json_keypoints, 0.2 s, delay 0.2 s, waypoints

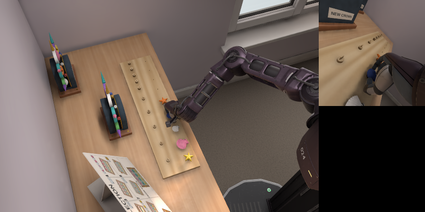R 471 -393 21, 3 -3 -100, 38 -92 4, 15, tips 14 20 90, 14 57 91, 5 37 59, -8 34 53, -18 33 48. Base. Camera 578 315 1215, -5 -54 -84, -100 8 0
{"arm": {"points": [467.4, -388.7, 140.7, 464.3, -376.5, 20.1, 477.5, -408.7, 21.6], "thumb": [13.8, 19.5, 89.5], "index": [14.4, 57.2, 91.0], "middle": [5.2, 36.6, 59.4], "ring": [-8.4, 33.5, 53.1], "little": [-17.7, 32.9, 48.2]}, "base": [0.0, 0.0, 0.000]}

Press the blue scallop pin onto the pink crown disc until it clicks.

{"arm": {"points": [468.2, -388.5, 142.8, 465.2, -378.8, 22.3, 476.6, -406.4, 23.5], "thumb": [13.7, 21.0, 89.2], "index": [14.5, 53.0, 89.5], "middle": [5.2, 36.7, 55.5], "ring": [-8.3, 34.5, 49.9], "little": [-17.8, 32.9, 45.5]}, "base": [0.0, 0.1, 0.000]}
